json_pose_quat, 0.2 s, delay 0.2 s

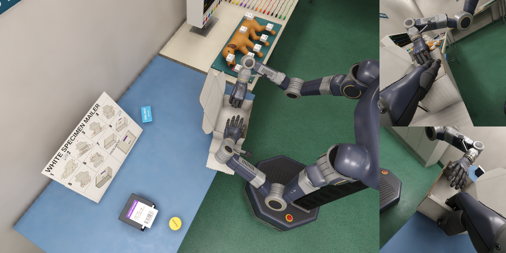R 520 -95 834, 0 3 -100, -19 98 3, 9, tips 15 37 122, 21 60 124, 4 61 124, -12 63 121, -28 61 109. L 451 92 814, -9 -38 -92, -22 91 -35, 28, tips 49 -106 74, 27 -143 97, 4 -154 102, -18 -145 97, -40 -123 85. Base. Camera 407 691 1923, 23 -42 -88, -88 -48 0
{"right": {"position": [0.520, -0.095, 0.834], "rotation": [0.000, 0.095, -0.995, -0.013], "gripper": 0.009, "thumb": [0.015, 0.037, 0.122], "index": [0.021, 0.060, 0.124], "middle": [0.004, 0.061, 0.124], "ring": [-0.012, 0.063, 0.121], "little": [-0.028, 0.061, 0.109]}, "left": {"position": [0.451, 0.092, 0.814], "rotation": [0.064, 0.099, -0.975, 0.188], "gripper": 0.028, "thumb": [0.049, -0.106, 0.074], "index": [0.027, -0.143, 0.097], "middle": [0.004, -0.154, 0.102], "ring": [-0.018, -0.145, 0.097], "little": [-0.040, -0.123, 0.085]}, "base": [0.000, 0.000, 0.000]}

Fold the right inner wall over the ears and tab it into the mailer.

{"right": {"position": [0.518, -0.095, 0.834], "gripper": 0.000, "thumb": [0.017, 0.059, 0.114], "index": [0.020, 0.044, 0.119], "middle": [0.005, 0.053, 0.121], "ring": [-0.012, 0.061, 0.120], "little": [-0.027, 0.058, 0.109]}, "left": {"position": [0.451, 0.092, 0.813], "rotation": [0.065, 0.098, -0.975, 0.189], "thumb": [0.049, -0.106, 0.073], "ring": [-0.018, -0.144, 0.098], "little": [-0.040, -0.122, 0.086]}}
